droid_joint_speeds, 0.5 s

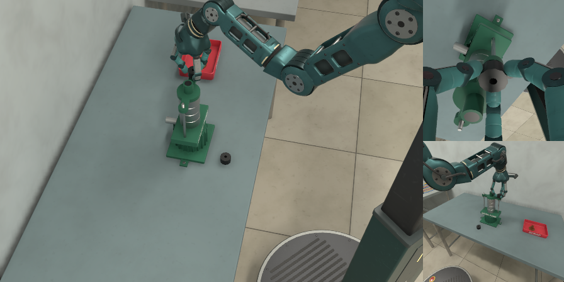R joints -18 28 83 14 -74 159, 562 182 255, 0 0 -100, -77 -64 0, 29, tips 0 -23 152, 19 11 152, -19 11 152. Torso joints 833. Base. Camera -369 773 1363, 50 -35 -79, -57 -82 0

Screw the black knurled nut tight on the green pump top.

[0.16, 0.31, -0.55, 0.84, -0.70, -1.78, 0.70, 0.000, -0.016, 0.001, 0.015, 0.009, 0.001, -0.014, 0.011, 0.001, 0.000, 0.000, 0.000, 0.000]
